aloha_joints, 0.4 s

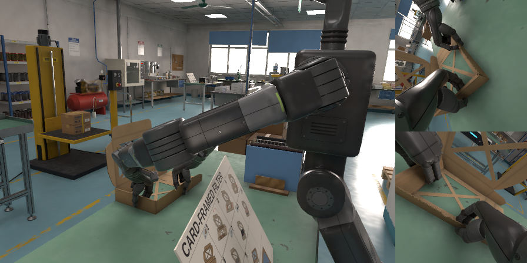R joints 63 26 -100 93 32 -62 93, 455 -52 14, -13 12 -98, 99 -7 -14, 0, tips 16 38 124, 26 49 123, 5 49 122, -10 43 56, -22 42 51. L joints 64 28 -89 62 103 -44 -79, 542 116 23, 25 7 -97, 7 99 9, 25, tips 15 -33 125, 23 -74 126, 7 -71 126, -10 -40 66, -21 -39 59. Torso joints 388. Base. Camera -7 856 502, 40 -89 -23, -91 -41 4
[1.110, 0.485, -1.549, 1.082, 1.796, -0.775, -1.378, 0.26, 0.015, -0.033, 0.125, 0.023, -0.074, 0.126, 0.007, -0.071, 0.126, -0.010, -0.040, 0.066, -0.021, -0.039, 0.059, 1.095, 0.454, -1.741, 1.618, 0.556, -1.087, 1.622, 0.00, 0.016, 0.038, 0.124, 0.026, 0.049, 0.123, 0.005, 0.049, 0.122, -0.010, 0.043, 0.056, -0.022, 0.042, 0.051, 0.388, 0.000, 0.000, 0.000]

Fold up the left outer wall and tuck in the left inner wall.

[1.115, 0.481, -1.557, 1.076, 1.787, -0.780, -1.367, 0.11, 0.016, -0.044, 0.122, 0.023, -0.068, 0.125, 0.006, -0.065, 0.124, -0.010, -0.040, 0.065, -0.021, -0.039, 0.059, 1.083, 0.448, -1.747, 1.600, 0.552, -1.075, 1.623, 0.00, 0.020, 0.074, 0.104, 0.020, 0.037, 0.117, 0.005, 0.039, 0.116, -0.011, 0.043, 0.056, -0.021, 0.041, 0.051, 0.387, 0.000, 0.000, 0.000]
